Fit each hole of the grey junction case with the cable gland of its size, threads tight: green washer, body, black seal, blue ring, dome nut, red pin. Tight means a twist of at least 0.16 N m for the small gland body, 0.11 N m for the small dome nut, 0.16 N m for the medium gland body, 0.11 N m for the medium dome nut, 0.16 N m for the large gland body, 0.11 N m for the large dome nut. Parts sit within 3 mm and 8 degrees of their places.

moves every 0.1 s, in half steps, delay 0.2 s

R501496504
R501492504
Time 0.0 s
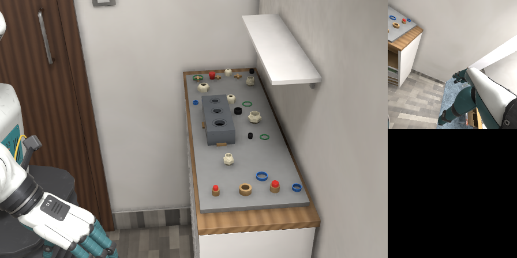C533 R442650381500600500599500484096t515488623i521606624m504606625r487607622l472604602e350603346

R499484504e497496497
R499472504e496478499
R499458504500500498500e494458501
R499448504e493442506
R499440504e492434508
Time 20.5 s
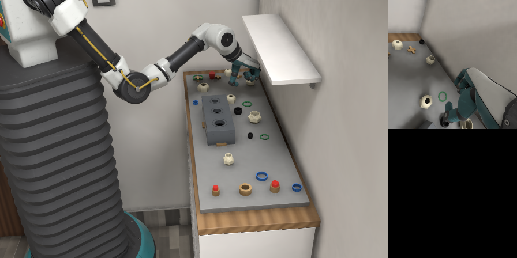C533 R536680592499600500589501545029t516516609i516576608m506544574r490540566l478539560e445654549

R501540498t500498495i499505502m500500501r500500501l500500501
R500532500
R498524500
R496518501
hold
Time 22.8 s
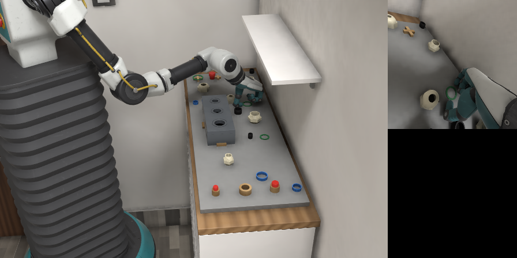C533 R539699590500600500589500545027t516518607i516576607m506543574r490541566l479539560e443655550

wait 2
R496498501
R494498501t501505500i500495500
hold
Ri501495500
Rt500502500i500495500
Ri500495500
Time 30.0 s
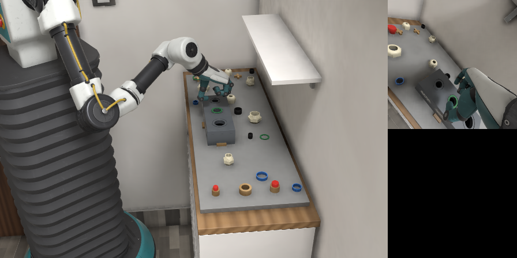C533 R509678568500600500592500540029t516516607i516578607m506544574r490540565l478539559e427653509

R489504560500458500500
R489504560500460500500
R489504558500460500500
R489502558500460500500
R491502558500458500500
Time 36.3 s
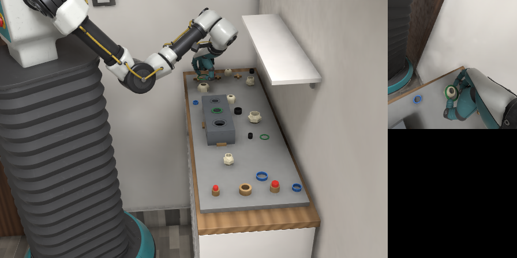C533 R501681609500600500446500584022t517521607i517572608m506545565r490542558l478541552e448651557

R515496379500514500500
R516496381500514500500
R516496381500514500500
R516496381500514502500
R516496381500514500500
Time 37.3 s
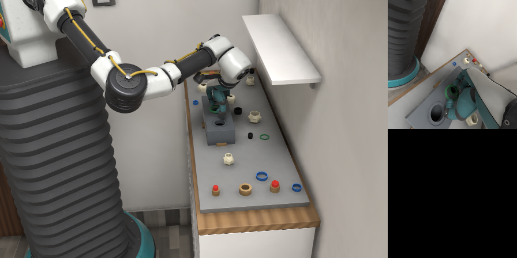C533 R510681551500600500467500594022t517521607i517572608m506545564r490542558l478541552e451625493

R500512484
R499504494
hold
hold
hold
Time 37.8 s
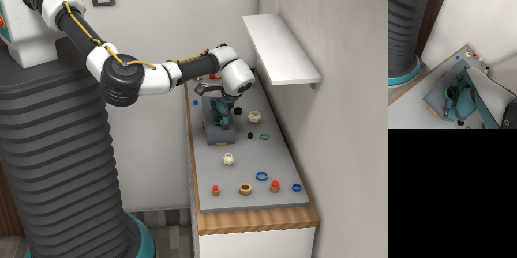C533 R511683541500600500471500596022t517521607i517572608m506545564r490542558l478541552e450618487

R500498502499500502500
R502500501498500509500
R503504503500500510500
R501506504
R499508502499500502500
R496506501
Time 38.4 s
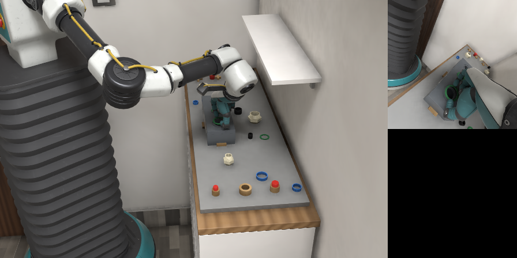C533 R511684541496600500471499596022t517521607i517572608m506545564r490542558l478541552e451622490

R496504501
R498496500
hold
hold
hold
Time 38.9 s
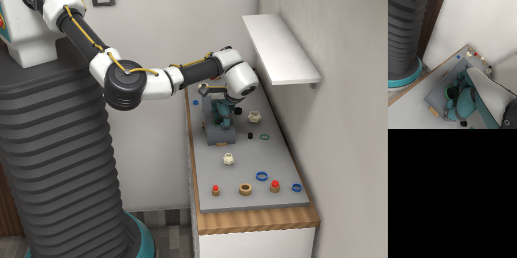C533 R511685541495600499471499596022t516521607i517572608m506545564r490542558l478541552e451624492

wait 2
Rt500502499
Rt500501500i500498500
Rt500499500i500501500
Rt500497500i500503500
Rt498495501i500506500
Rt499496501i499505500m500499504r500499503l500498502
Rt500498500
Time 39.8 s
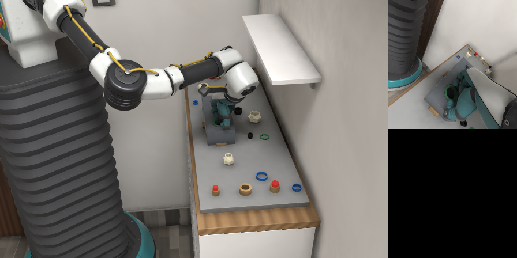C533 R511685541495600499471499596024t517519607i517573608m506545564r490542558l478541552e451624492

Rm500500506r500498503l501498503
Rm500500505r500499503l501499503
Rm500500504r500499503
R499494502500502500500m500500503l500500502
R500484500500506500500m500500502r500500502l500500502
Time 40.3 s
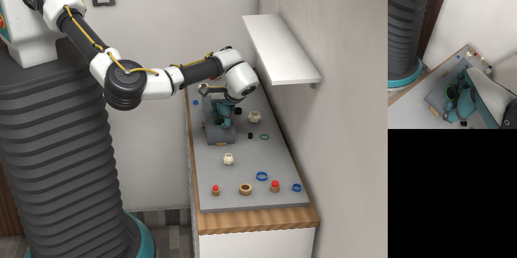C533 R511685541495600499471499596030t516516607i516578608m506544571r490540562l479539556e451624492

R503472495500510500500t500503500i500496500r500501502l500500503
R514474491500520498500t500502500i500498500l500500502
R522486491501532498500t500504499i501496499m500500497r500501499l500501499
R531498493501540498500t500502499i500499499m500500501r500500501l500501500
R536502496500542498500t500502499i500497499m500500499r499500500
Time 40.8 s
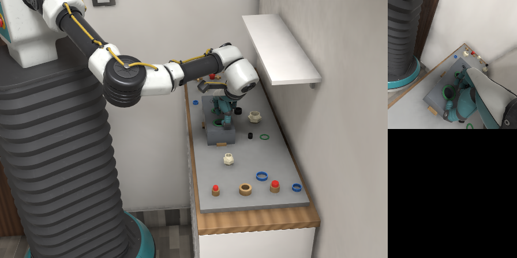C533 R513682540495600500477499597027t516518607i516575608m506544574r490540565l479539559e451619489

R538502497500542498500i500500501m500500502r500500501
R539502499500542498500i500498500m500500501
R539502501500540498500i500501500
R538502504500540498500t500499501i500501500
R537502502500542498500
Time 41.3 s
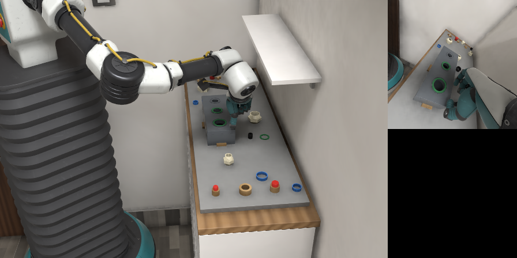C533 R522683538497600501511499599023t516520606i517573608m506544574r490540566l478540559e450616487

R539502501497542497500
R539502501497542497500
R537502502499542496500
R539502501500542498500
R539502501498540499500
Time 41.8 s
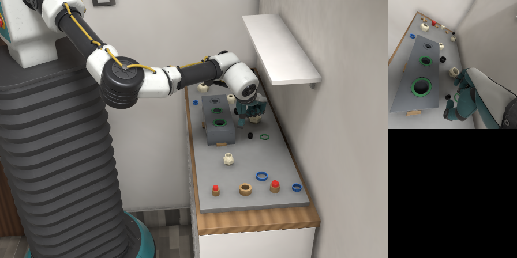C533 R531684538498600501544500590024t516520607i517574607m506544574r490541566l478540559e450621489

R540504503498540499500
R537508502498540499500
R533518501498538499500
R529530500498532499500
R519538502498522499500
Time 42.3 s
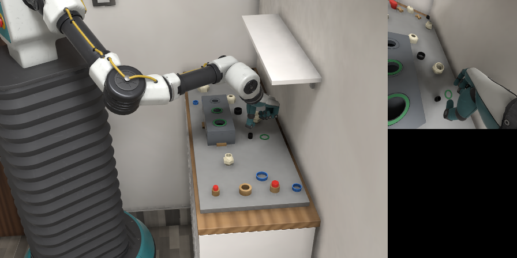C533 R541685538499600501572500569024t516520607i517574607m506544574r490541566l478540559e449630495

R509538502
R500526502
hold
hold
hold
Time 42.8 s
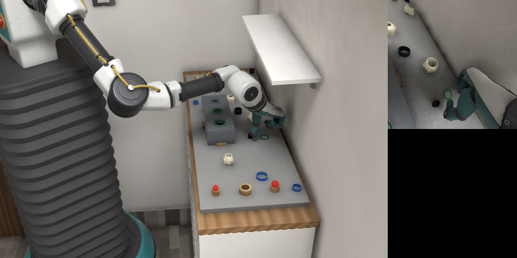C533 R546694538499600500582500557024t516520607i517574607m506544574r490541566l478540559e449638504

R498506500
R498516500
R498522500
R498518500
R498508500
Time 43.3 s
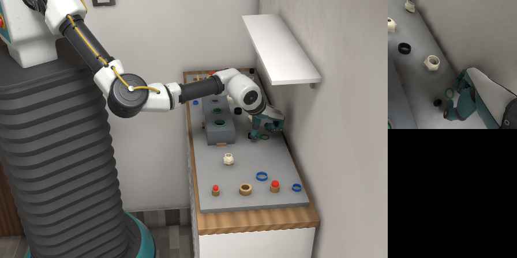C533 R546696538500600500582500557024t516520607i517574607m506544574r490541566l478540559e449638505

hold
hold
Rt501504500i501495500
R499498502
Rt501505499i501495500
Ri500495500
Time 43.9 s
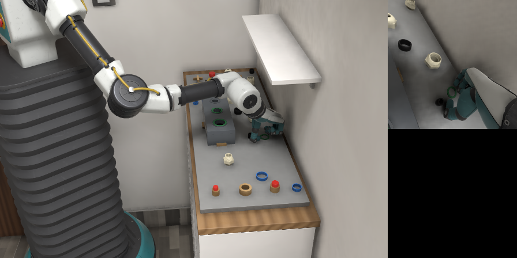C533 R546699538500600500582500557021t517521607i517571607m506544574r490541566l478540559e449640507

Rt500502500i500495500
Rt500502500i500495500
Rt500503500i500495500
Rt500500499i500499500
Rt500502498i501497498m500500497r500500498l501500498
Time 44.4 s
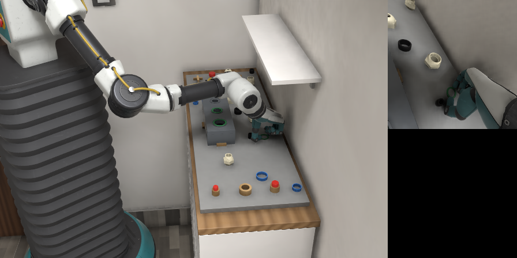C533 R546699538500600500582500557014t517525606i517565608m506544574r490541566l478540559e449640507

Rr500500497
R496484501t500504499i501495498m500500497l501500497
R495460503m500500497r500500497
R489434513m500500497l500500498
R472416529m500500497r499500497l500500498
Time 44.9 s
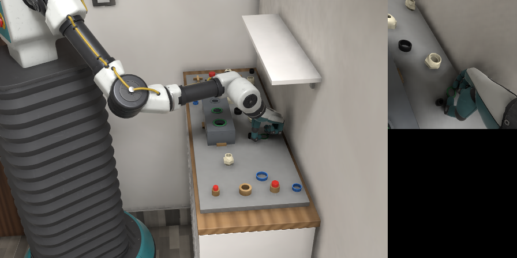C533 R546697538500600500582500557013t517526606i518566608m506544571r491540563l479540557e449639506

R452422548
R431442567m500500497r500501497l500501498
R420468580
R415484587
R416492589m500501498r499501499l500501499
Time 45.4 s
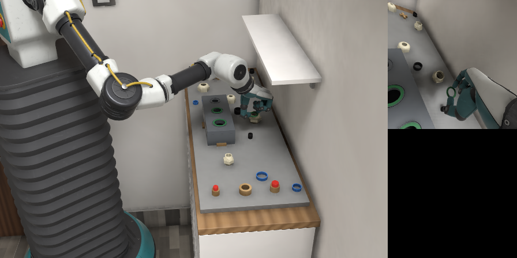C533 R536682548500600500582500557013t517526607i518566608m506544566r490541559l479540554e446634497

R416496589
R421498584
R427500574
R442506561
R462514542
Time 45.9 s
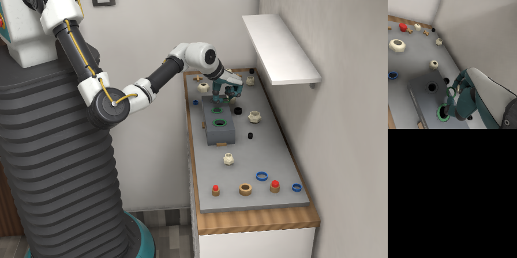C533 R516681568500600500582500557014t517526607i518566608m506545564r490542558l478542552e435647505

R481514523
hold
R497500503
hold
hold
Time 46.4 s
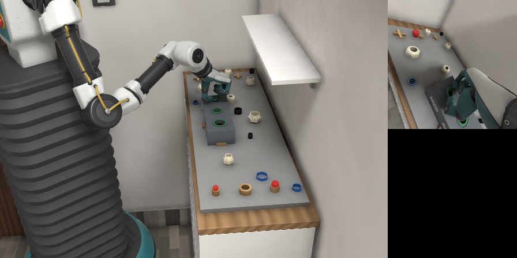C533 R510683575500600500582500557014t517526607i518566608m506545564r490542558l478542552e428657517

hold
hold
R500498502
R501498504
hold
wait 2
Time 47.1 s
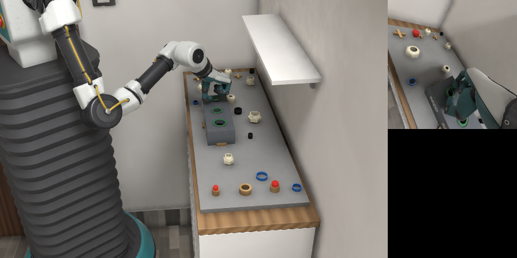C533 R510683575500600500582500557014t517526607i518566608m506545564r490542558l478542552e428657517

R498498500
R500500500
R500504500
R500508502
R499510502
R499508502
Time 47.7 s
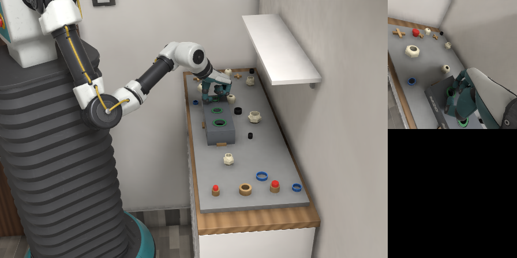C533 R510684575500600500582500557014t517526607i518566608m506545564r490542558l478542552e428657517

hold
R499496502
hold
hold
hold
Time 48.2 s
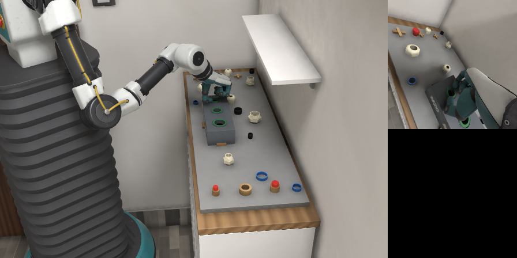C533 R510685575500600500582500557014t517526607i518566608m506545564r490542558l478542552e427657517

R498498500
hold
Rt500502499i500496499
Rt500501500i500499500
Rt500498500i500502500
Rt500496500i500504500
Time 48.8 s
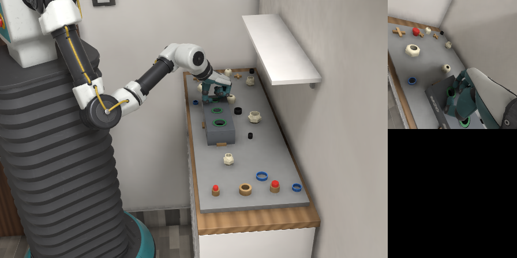C533 R510685575500600500582500557014t517526607i517566608m506545564r490542558l478542552e427657517

Rt499494500i499507500m500500501r500500501l500500501
R499496502t499496500i499507500m500499505r500500502l500500502
Rt499499500i499504500m500499507r501497504l501498505
Ri500501500m500499507r501497504l501498504
Ri500499500m500500505r500498503l500499502
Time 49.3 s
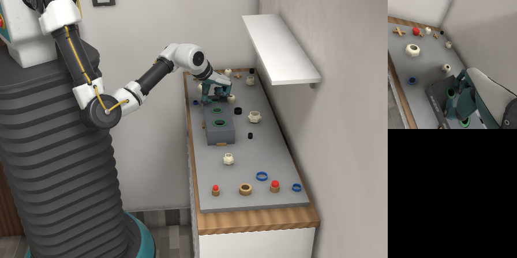C533 R510685575500600500582500557023t517521607i517573608m506544567r490542559l478541554e427657517

Rr500500502l500500502
R499490502r500500502
R499470502m500500501
R500452502r500501501
R500446502r500501501l500499501
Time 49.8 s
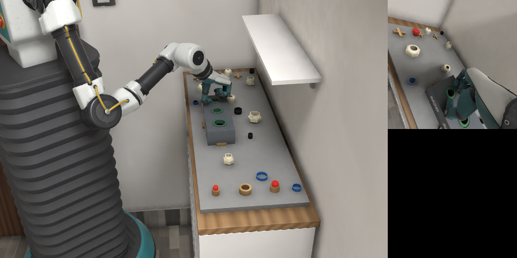C533 R510684575500600500582500557022t516521607i517573608m506544574r490539564l478540558e427657517

R499456502
R498474500r500501501
hold
hold
hold
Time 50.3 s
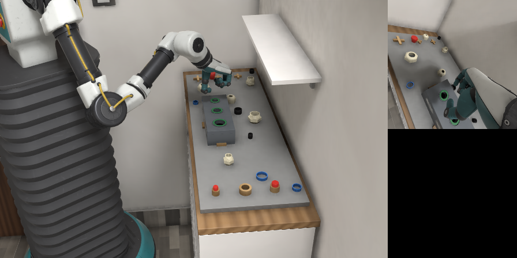C533 R510675575500600500582500557021t516522607i517573608m506543574r490540566l478539560e431654515

Rt501499501i500502503
Rt501493510i498510512
Rt502481516i498522516
Rt499472514i499527511
Rt500475506i501517504
Rt498487500i501509499
Rt498494498
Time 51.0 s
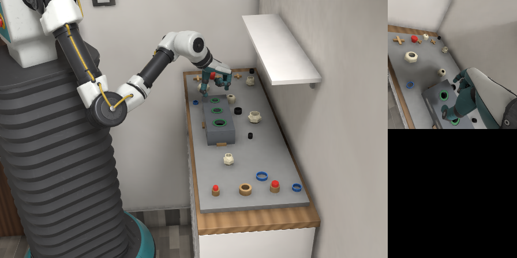C533 R510675575500600500582500557052t518503623i514597625m506543574r490540566l478539560e432654515

Rt498498499
hold
hold
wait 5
R507498515500504500500t500504501i500498501
R515498527500506500500t500517502i500489502
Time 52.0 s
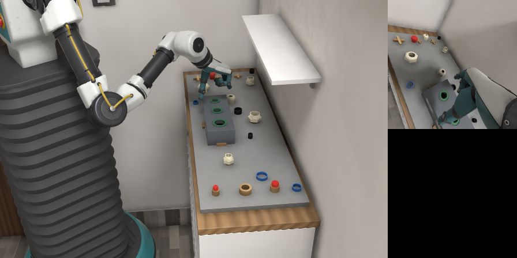C533 R510675575500600500582500557071t515488623i515606624m506543574r490540566l478539560e432654515

R527500545500510500500i500489501
R535500554500512498500t500513500i500487500
R542502564500514498500t500510500i500489500
R544502568500516500500t500512500i500487500
R545502572500516500500t500513500i500487500
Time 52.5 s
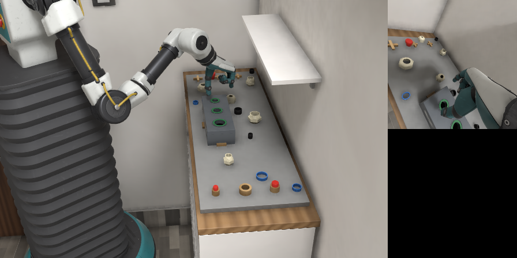C533 R515676582500600500585500552048t515505625i515592625m506544574r490540566l478539560e433659530

R545500572500516498500t500510500i500488500
R545500572500516498500t500501500i500497500
R543500570500516498500t501505499i501494499m500500497r500500497l501501498
R545500570500516498500t500499500i500498500m500501500r499500500l501500500
R545502570500516498500t500504499i500494499m500500499r499500500l500500499
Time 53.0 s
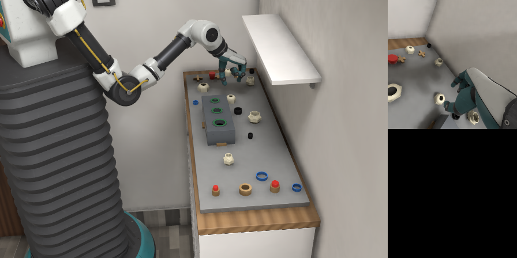C533 R526677599500600500591500540024t515519625i515575625m506543574r490540566l478539560e437657556

R545502570500516498500t500499500i500502500m500500502r500500502l500500501
R543502570500516500500t500504500i500497500m500499500r501500500
R542502566500516500500t500499501i500502501m500500501r500500501
R538502559500514498500t500504500i500497500m500500499r500500499
R532506550500512498500t500499500i500501500m500500501r500500501
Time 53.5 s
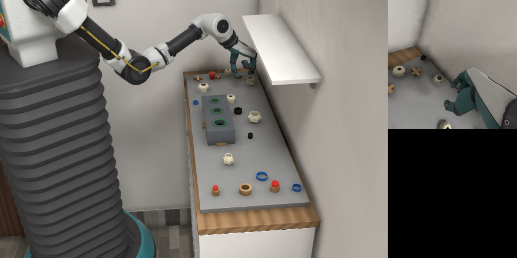C533 R538678616499600500596501528021t515522624i516572625m506543574r490540566l479539559e445648575

R524510540500510498500
R512514524
R502516510i499500500
R498512500
hold
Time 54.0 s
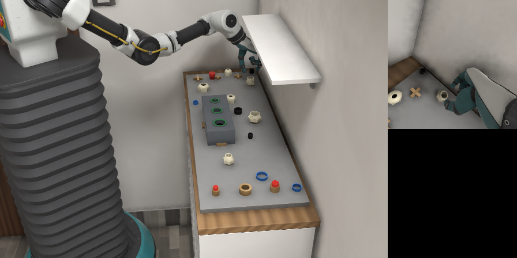C533 R545681627499600499598501519020t515522624i516572625m506543574r490540566l479539559e451638585

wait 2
R498496500
R498498500
R498510499
R495526497
R495532497
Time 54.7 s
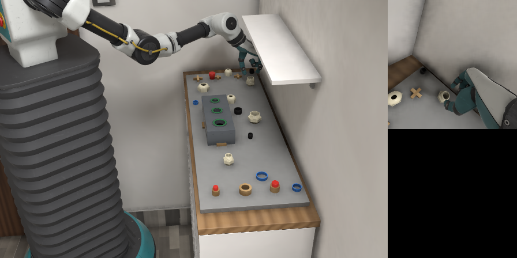C533 R545683627500600500598500519021t515522624i515572625m506543574r490540566l479539559e451638585

R496528501
R496514501
R496504501
hold
Rt500505500i500495500
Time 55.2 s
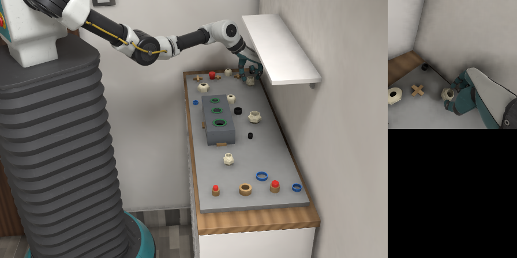C533 R545690627500600499598500519021t515522624i515572625m506543574r490540566l479539559e451638584

hold
Rt500505500i500495500
Rt500505500i500495500
Rt500504500i500495500
Rt500504500i501495500
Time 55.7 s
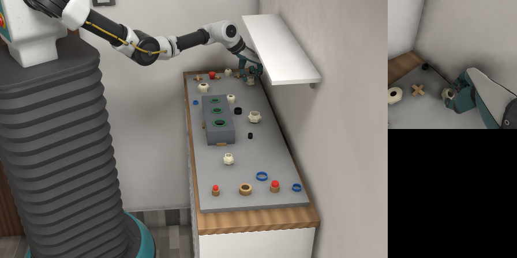C533 R545690627500600500598500519013t515527624i515567625m506543574r490540566l479539559e451638584

Rt500503499i501497499r500500499
Rt500507498i501493498m500500498r500500498l500500499
Rt501511497i501489497m500500497r500500497l501500497
Rt501511497i501489497m500500497r500500497
R498492500t501512497i502488497m500500497r500500497l501500497
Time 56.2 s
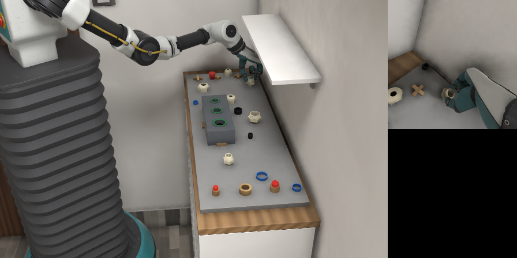C533 R545690627500600500598500519010t515529624i516564625m506543573r490540565l479539559e451638584

R496474499m500500497r500500497
R493454496502498500500m500500497r500500497l500500498
R480436484500488500500m500500497r500500497l500500498
R466430469500478500500
R451438458500468500500m500500497r499501497l500501498
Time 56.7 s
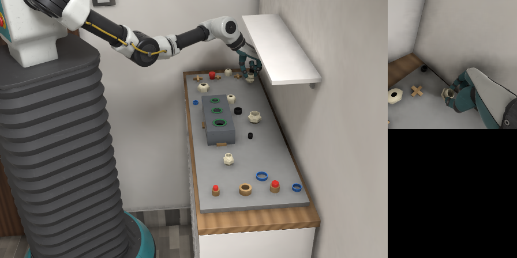C533 R545685626500600500598500520009t515529624i516564626m507544569r491540560l479539555e450639584

R444456451500464500500
R443472449500462500500m500500497l500501498
R446480451498462500500
R448482454499464502500m500501498r500501499l500501499
R457484463500470502500
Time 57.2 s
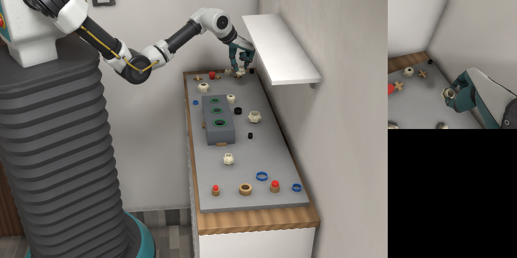C533 R533673616501600500589499545009t515529624i516564626m507544564r490541557l478541552e444649574

R467488471500476502500
R475492479500484502500t502512497r500502499
R485492489
R491496496500496500500
R496496501
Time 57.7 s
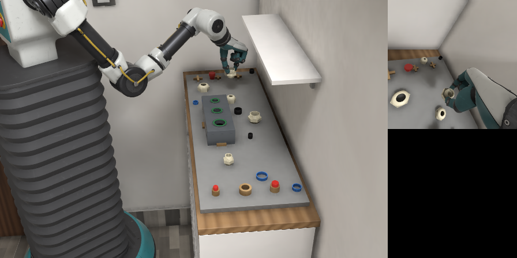C533 R525671608500600500578500563009t516529624i516564626m507545563r490543556l478542551e441654562

hold
hold
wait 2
R498496499
hold
hold
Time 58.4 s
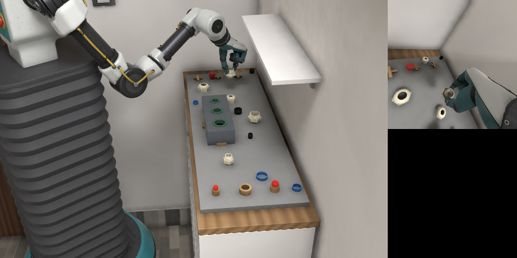C533 R525671608500600500577500563009t516530624i516564626m507545563r490543556l478542551e441655561

hold
B497499500
B489495499
R495496497 B477490499
B465486498
B458483498
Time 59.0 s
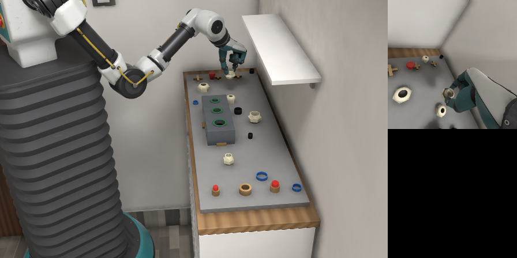C533 R524671606500600500577500563009t516530624i516564626m507545563r490543556l478542551e440655559

B454482497
B454482497
B459484498
B469487499
B480492499
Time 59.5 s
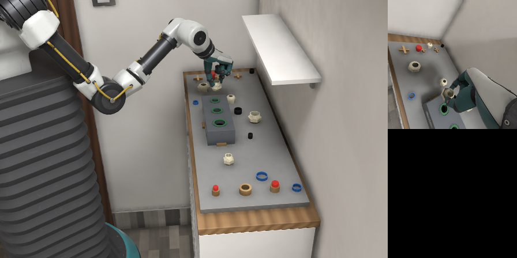C533 R510671582500600500578499563009t516530624i516564626m507545563r490543556l478542551e428655538

hold
hold
hold
hold
hold
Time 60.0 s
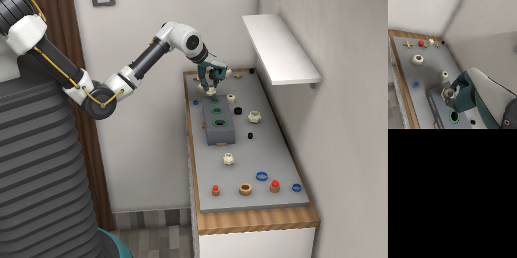C533 R506671577500600500578500562009t516530624i516564626m507545563r490543556l478542551e422655531

hold
hold
hold
hold
R500498492500492500500
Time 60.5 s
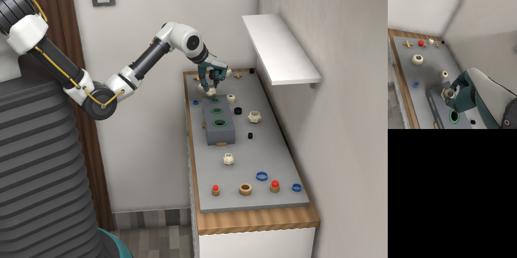C533 R506671576500600500578500562009t516530624i516564626m507545563r490543556l478542551e422655530

R503498479500482500500
R506498464500472500500
R508498455500464500500
R509498451500460500500
R509498451500458500500
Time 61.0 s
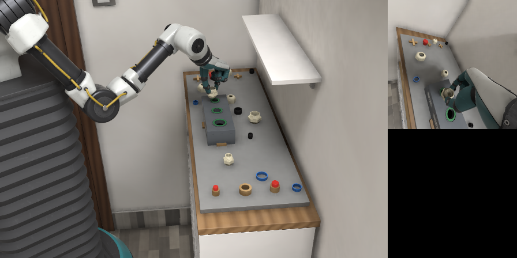C533 R508671572500600500569500572009t516530624i516564626m507545563r490543556l478542551e425654525

R509500457500462500500
R507504461500468500500
R504510472502476500500
R502514483502484500500
R498510492
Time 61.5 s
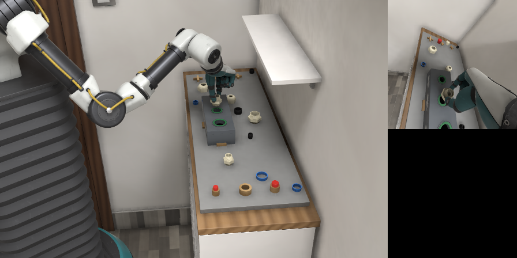C533 R510672561500600500544500590009t516530624i516564626m507545563r490543556l478542551e433649508

R498502499
hold
hold
R498498500
R500500500
R500502500
